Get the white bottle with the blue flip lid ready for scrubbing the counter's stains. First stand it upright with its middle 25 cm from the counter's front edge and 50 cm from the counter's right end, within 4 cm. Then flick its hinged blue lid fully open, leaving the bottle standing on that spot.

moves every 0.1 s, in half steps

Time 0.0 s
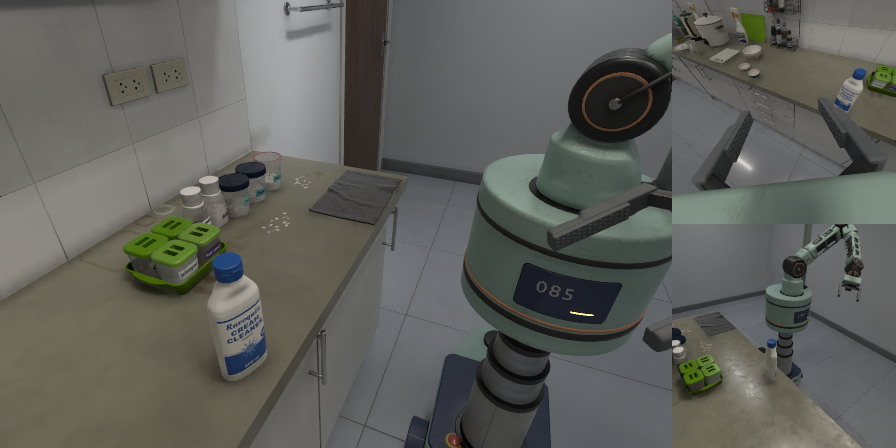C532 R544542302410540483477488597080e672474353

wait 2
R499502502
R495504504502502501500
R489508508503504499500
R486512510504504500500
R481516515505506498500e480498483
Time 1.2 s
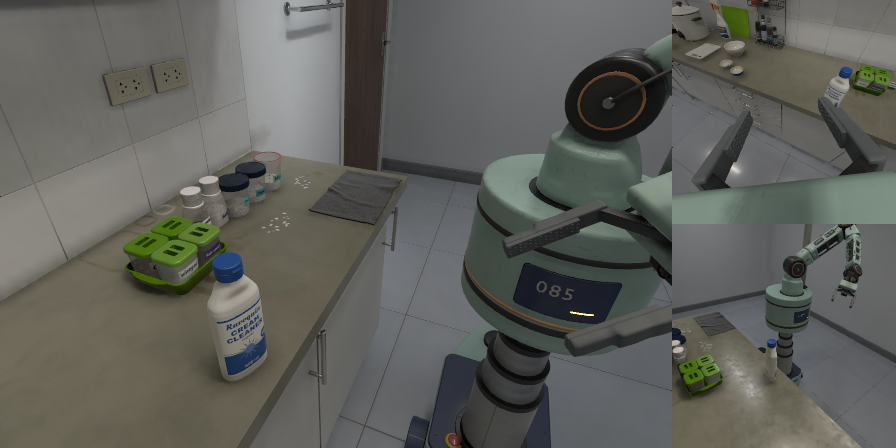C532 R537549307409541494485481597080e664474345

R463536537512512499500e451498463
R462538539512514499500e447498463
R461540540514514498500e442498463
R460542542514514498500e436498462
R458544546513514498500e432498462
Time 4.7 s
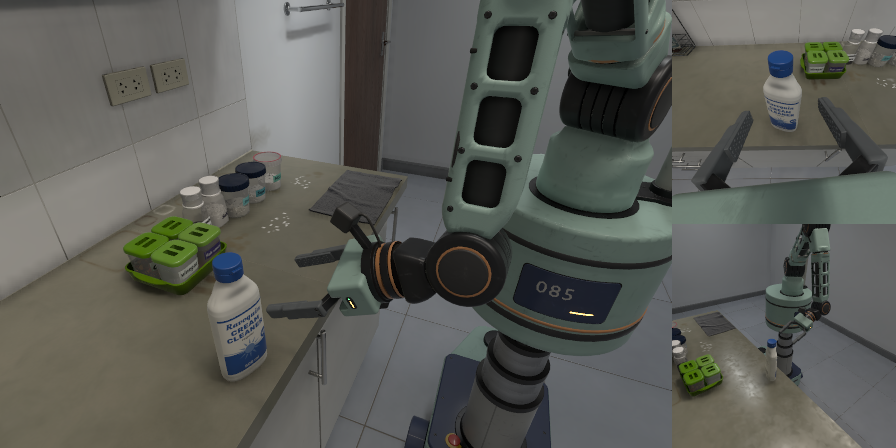C532 R483583351416543534531487594080e549469359

R475480509489504508500e477496540
R476480508489504508500e479496536
R478480507489502508500e483496532
R483482507492502507500e485496528
R486484506495502506500e488498523
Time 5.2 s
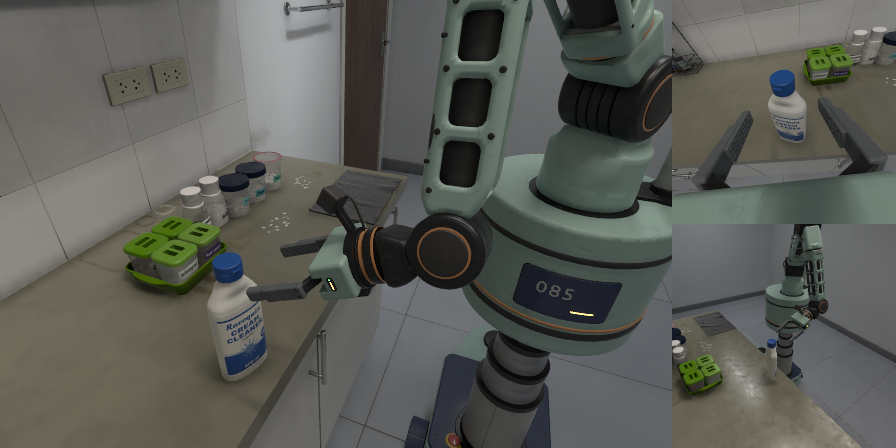C532 R478579353415540533535496594080e545468366

R488486505495502504500e490498520
R492490503495502504500e494498515
R494494503
R497496501
hold
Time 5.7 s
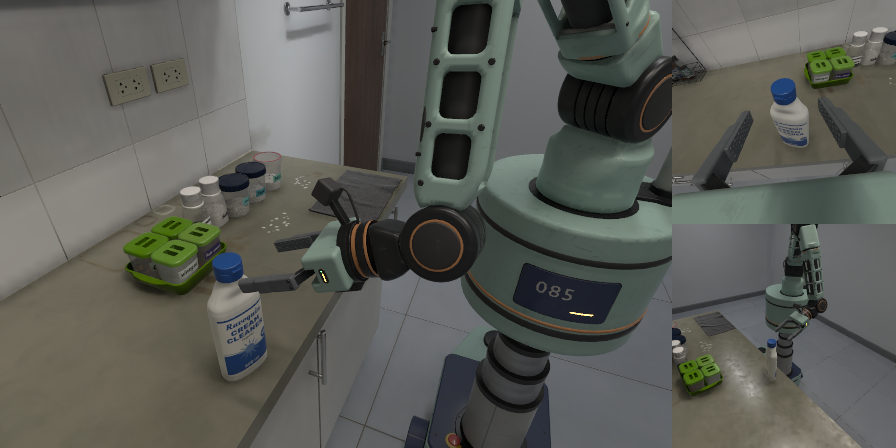C532 R476577353414539533536500593080e543468369

hold
hold
R479504509495500488484
R457512518491502479500
R438520528487504468500
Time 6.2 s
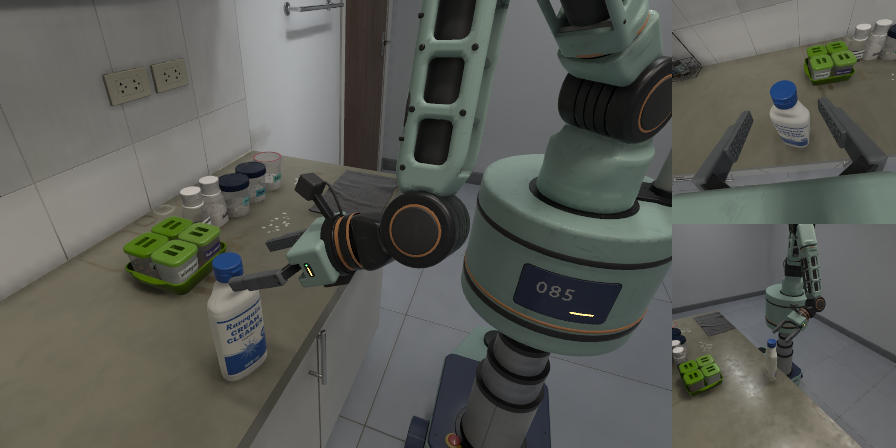C532 R471578355418547532537500593074e543467372

R436530528485504465500
R445532523485502468500
R456530520488502476500
R470526514
R479520509497500494500
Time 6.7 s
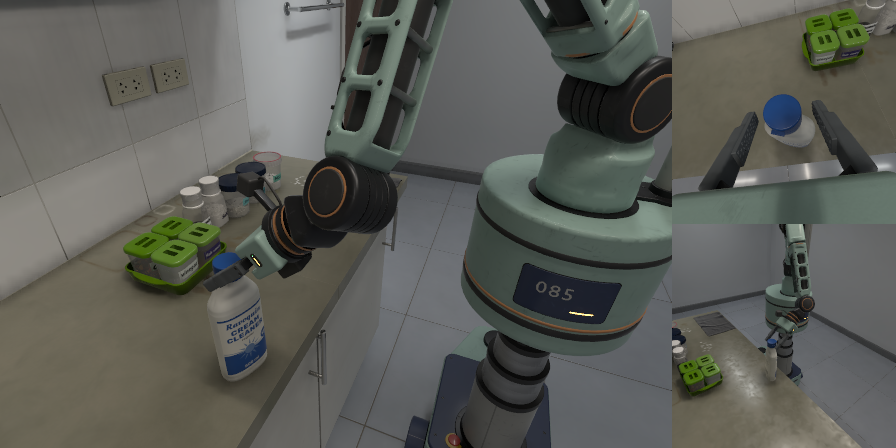C532 R461585359429564529539500592064e538467381

R488510505
hold
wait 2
R500500500500500500460
R500500500500500500460
R500500500500500500460
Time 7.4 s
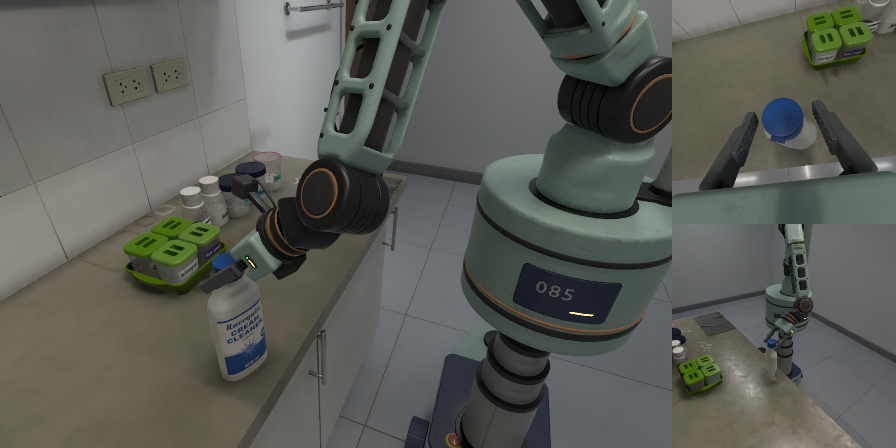C532 R459586360429564529538500592064e537469381

hold
R502498501500500500460
R502498501500500500490
R502496501500500500490
R500484504500500500490
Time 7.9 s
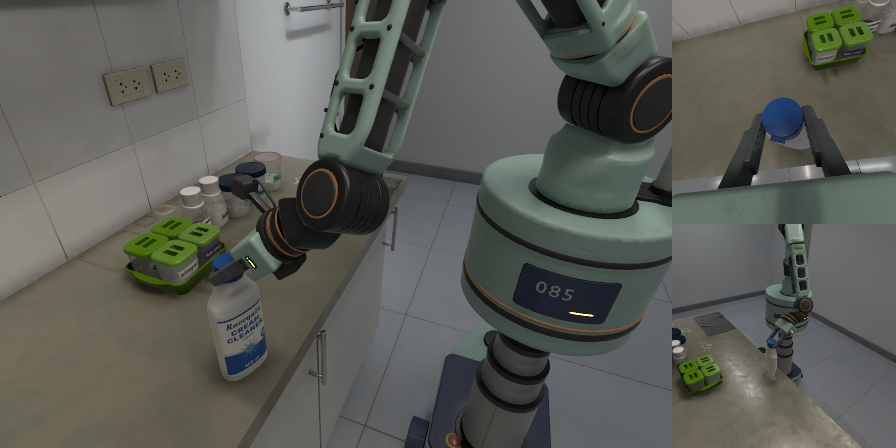C532 R460586360429564529538501592039e537468381

R499468511
R498446526
R497436546501496503500
R494442576501492503500e531454557
R491460604501490503500
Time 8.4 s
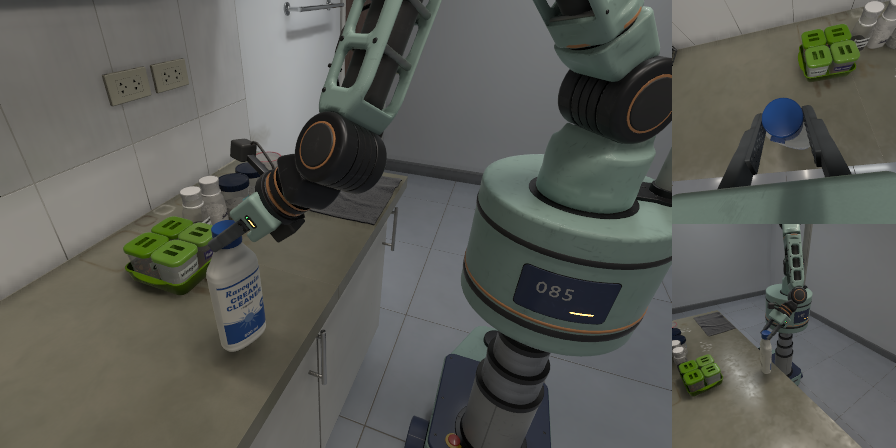C532 R458576369428564527535501594039e543461388

R489478621502488501500
R490490628502486501500
R490494628500486500500
R492496629501486498500
R490496628503486499500
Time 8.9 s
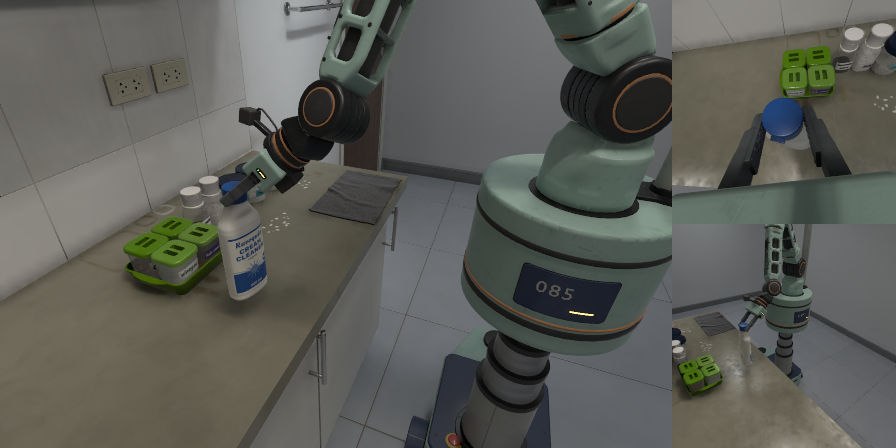C532 R455575397426565519525501597039e545456405

R491494626502486501500
R490494628502488501500
R492496629500488500500
R490496628500486500500
R491496626500486500500
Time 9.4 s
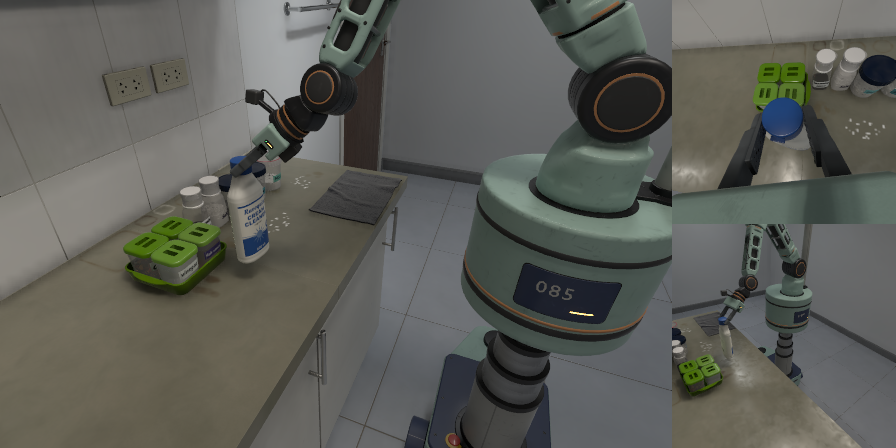C532 R452575425425565511515501599039e548456426

R489496630502486501500
R491500626502486501500e530530624
R492510611502488501500e530544628
R493520596e525550617
R494528567
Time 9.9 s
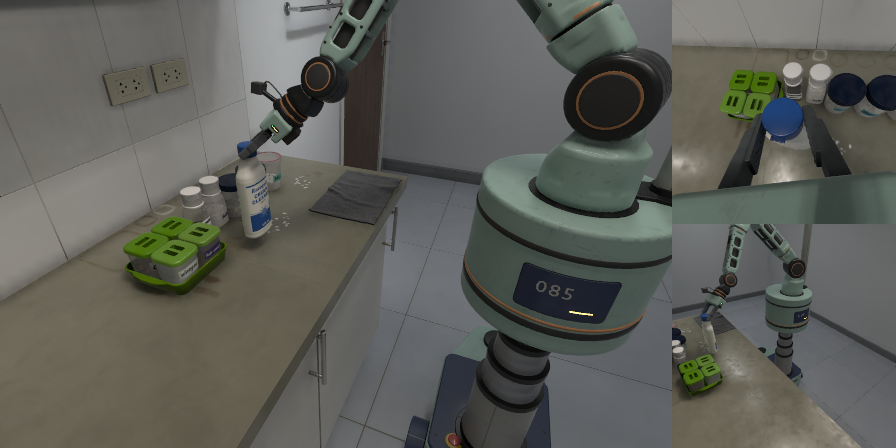C532 R449578450424565505507500600039e553464452

R496530543499498502500
R500522522
hold
hold
hold
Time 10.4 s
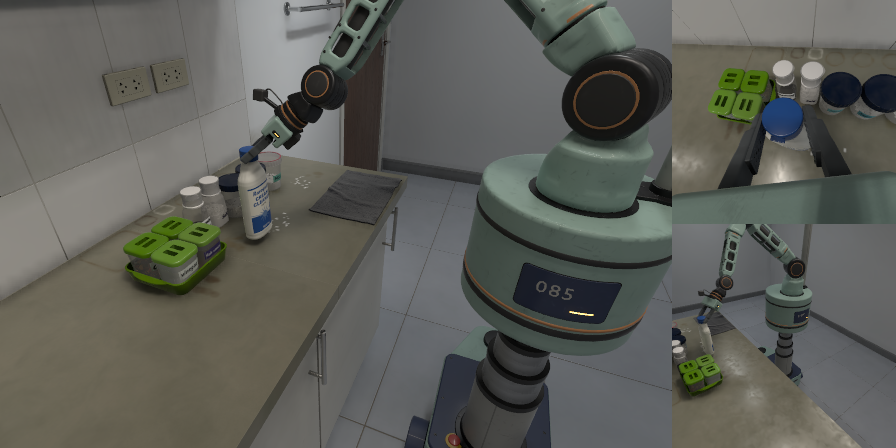C532 R449582454424564504506500600039e553469460

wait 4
R503494499
hold
hold
R502506501
R502516501
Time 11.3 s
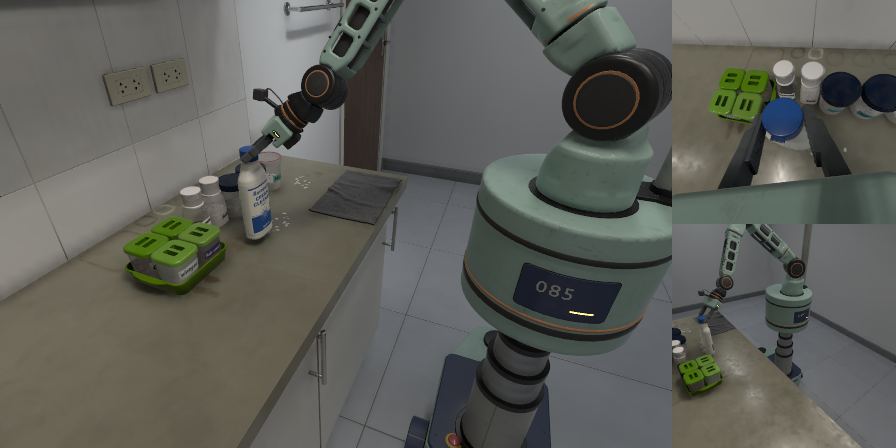C532 R449582454424564504506500600039e553469460

R502522501
R501518498
hold
R503500499
hold
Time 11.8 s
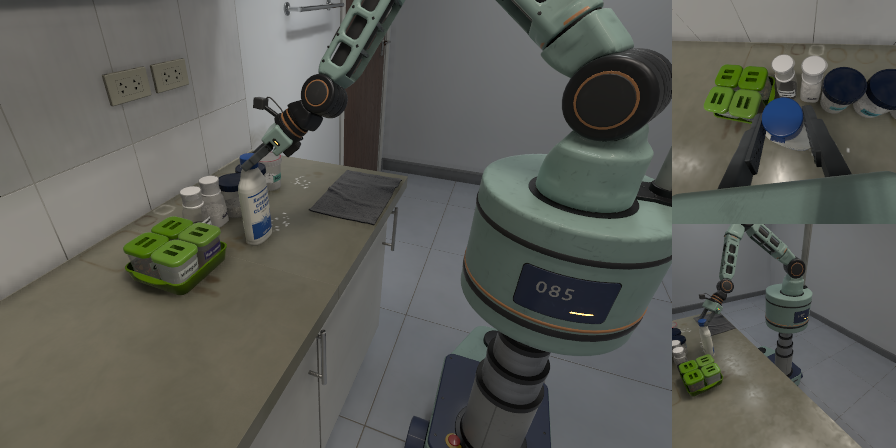C532 R449586453424564505506500600039e551472461

R504496502
hold
R501496498
R500496496
R499500497500500500519
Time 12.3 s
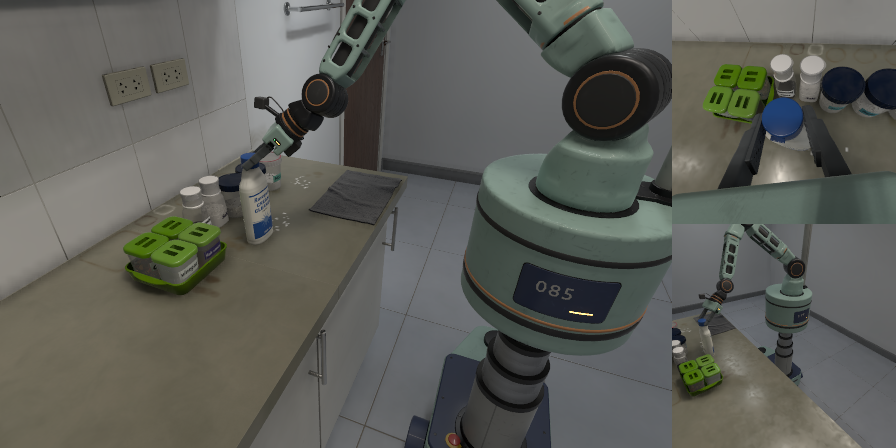C532 R449586454424565505506500600039e552472462

hold
hold
R501500503
R503500504
hold
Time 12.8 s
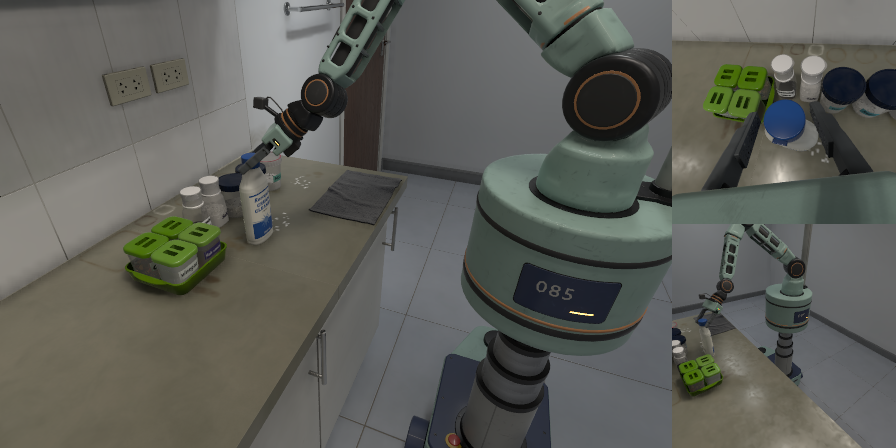C532 R449586454424565505506500600058e551472461

R505500498500504504500
R513500496502512513500
R522500493505520521500
R528498490508526524500
R532498490508530527500
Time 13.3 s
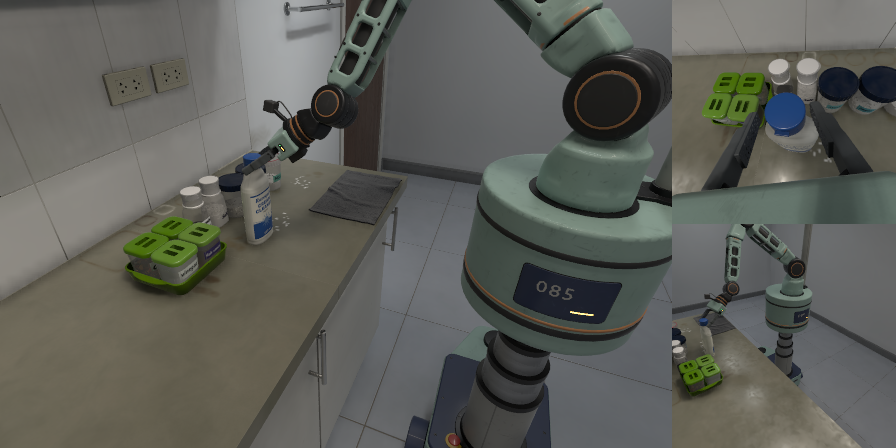C532 R452586453419556514516499599058e550473461

R534498491508532529500
R534498491507530526500
R531496493508526524500
R523498494506520519500
hold
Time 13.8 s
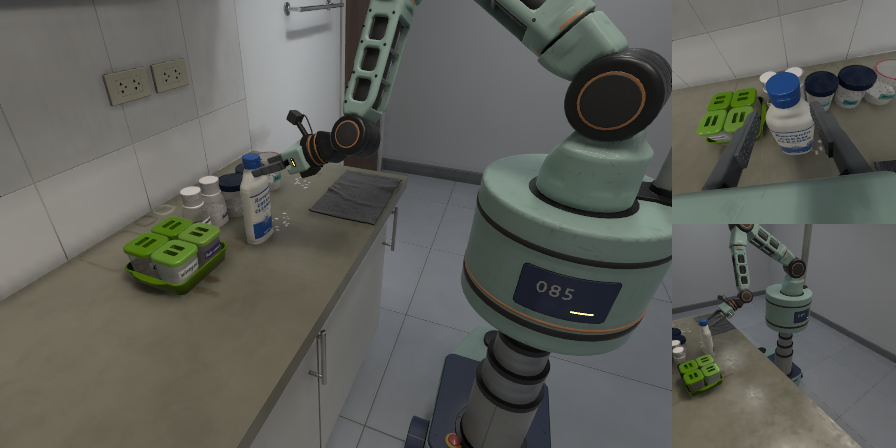C532 R459585451414539534537499593058e543478459

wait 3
R500498500
hold
R500498500
hold
hold
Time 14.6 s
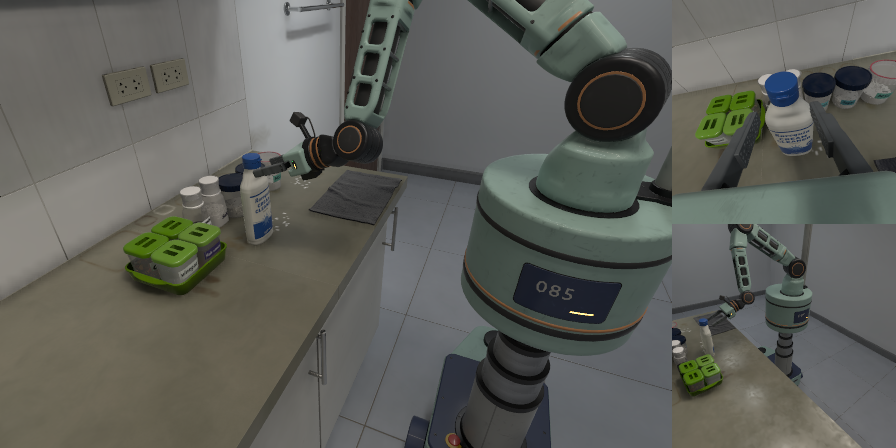C532 R459585451414537536538500592058e543479459

R495502504504500513460
R492502507509500525460
R486504509513500532460
R482502509513500532500
R479500509510500523500
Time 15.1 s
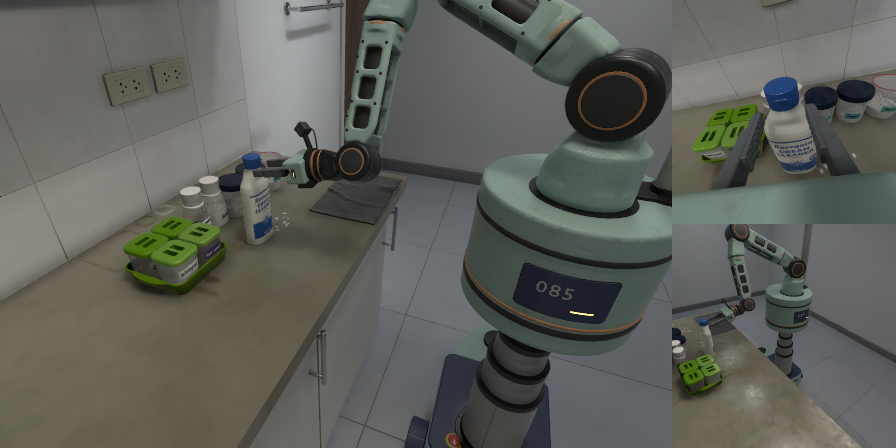C532 R457586452409519538539500592035e538488461

R479500509506500514460e488540514
R482498509503500506479e500526518
R486498506e507518522
R490496506
R494494503
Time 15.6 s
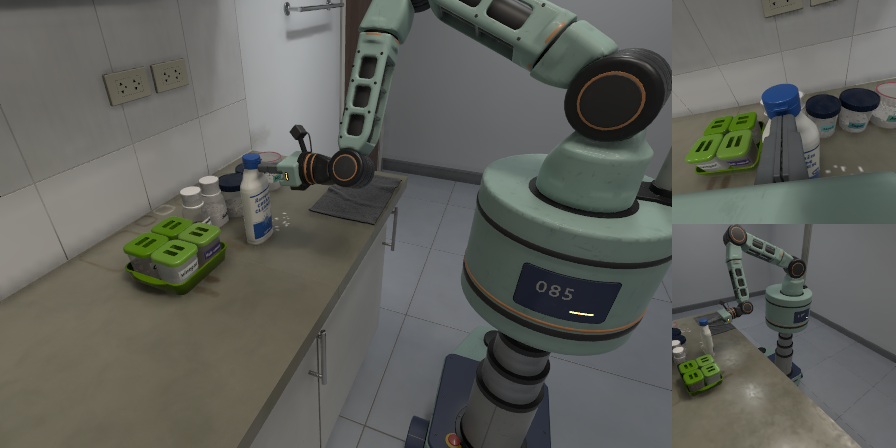C532 R453586454409514538539500592000e537494465

R497484501
R499474502
R499464502
R496460503
R491458504
